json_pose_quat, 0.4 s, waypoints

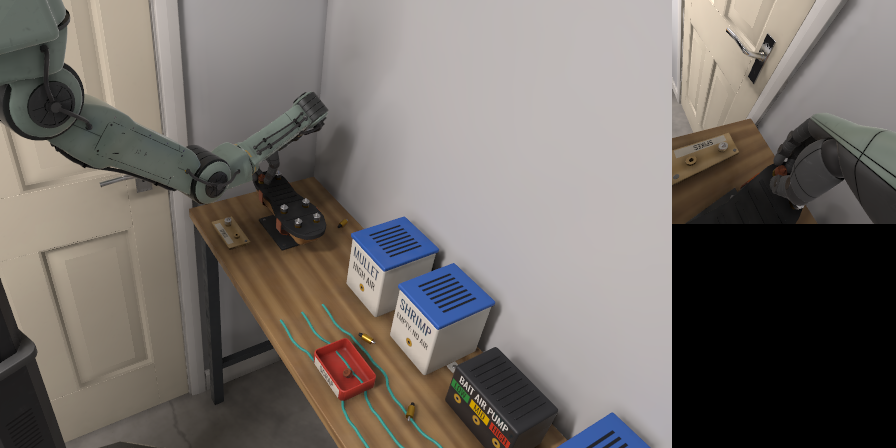R 688 103 121, 0 0 -100, -9 100 0, 15, tips 21 38 149, 31 72 150, 8 73 149, -14 52 68. Base. Camera -297 -787 1014, 66 43 -62, 60 -79 9
{"arm": {"position": [0.688, 0.103, 0.121], "rotation": [0.001, 0.044, -0.999, 0.000], "gripper": 0.015, "thumb": [0.021, 0.038, 0.149], "index": [0.031, 0.072, 0.150], "middle": [0.008, 0.073, 0.149], "ring": [-0.014, 0.052, 0.068]}, "base": [0.000, 0.000, 0.000]}

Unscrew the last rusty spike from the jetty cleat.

{"arm": {"position": [0.687, 0.103, 0.120], "rotation": [0.002, -0.250, -0.968, 0.000], "gripper": 0.021, "thumb": [0.020, 0.036, 0.148], "index": [0.031, 0.076, 0.149], "middle": [0.008, 0.075, 0.149], "ring": [-0.014, 0.051, 0.074]}}
